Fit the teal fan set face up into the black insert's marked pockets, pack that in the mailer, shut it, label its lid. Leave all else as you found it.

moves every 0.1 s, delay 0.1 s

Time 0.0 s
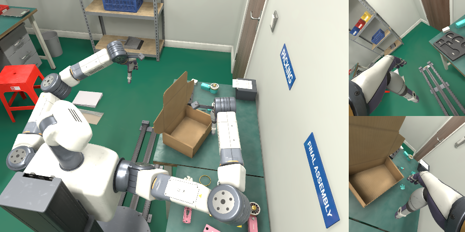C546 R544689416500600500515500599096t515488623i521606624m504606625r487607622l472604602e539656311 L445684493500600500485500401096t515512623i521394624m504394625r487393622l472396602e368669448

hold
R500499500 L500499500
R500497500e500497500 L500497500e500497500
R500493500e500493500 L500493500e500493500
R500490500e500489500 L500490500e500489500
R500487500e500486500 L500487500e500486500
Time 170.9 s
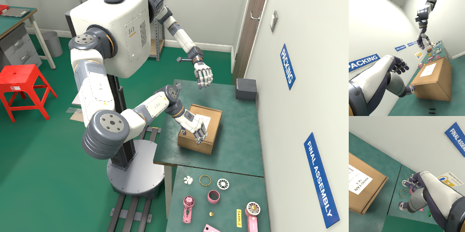C546 R520689399503600499595497468053t515513625i521581625m504581625r487581622l472583609e458613337 L536698488515568428487573567052t515487624i521420625m504420625r488419622l472417609e481648593

done
